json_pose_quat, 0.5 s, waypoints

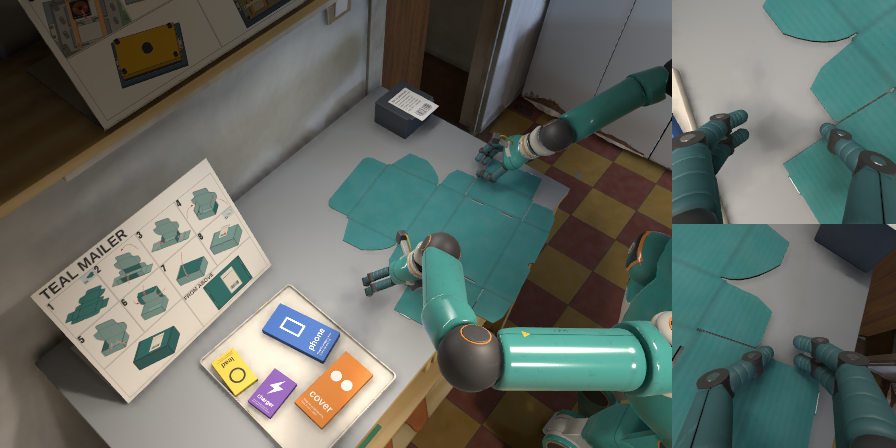R 595 -173 862, 61 9 -79, 46 -85 26, 21, tips 0 -20 146, 12 18 146, -12 18 146. L 555 270 871, 43 5 -90, -47 -84 -26, 80, tips 0 49 146, 12 -47 147, -12 -47 147. Base. Camera 175 858 2008, 41 -45 -80, -75 -66 -1
{"right": {"position": [0.595, -0.173, 0.862], "rotation": [0.046, 0.906, 0.268, 0.324], "gripper": 0.021, "thumb": [0.000, -0.020, 0.146], "index": [0.012, 0.018, 0.146], "middle": [-0.012, 0.018, 0.146]}, "left": {"position": [0.555, 0.270, 0.871], "rotation": [0.083, -0.938, 0.266, -0.204], "gripper": 0.080, "thumb": [0.000, 0.049, 0.146], "index": [0.012, -0.047, 0.147], "middle": [-0.012, -0.047, 0.147]}, "base": [0.000, 0.000, 0.000]}

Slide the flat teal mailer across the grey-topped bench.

{"right": {"position": [0.513, -0.185, 0.857], "rotation": [0.064, 0.921, 0.219, 0.315], "gripper": 0.024, "thumb": [0.000, -0.022, 0.146]}, "left": {"position": [0.523, 0.261, 0.869], "rotation": [0.077, -0.921, 0.322, -0.205], "gripper": 0.081, "thumb": [0.000, 0.051, 0.146], "index": [0.012, -0.048, 0.147], "middle": [-0.012, -0.048, 0.147]}}
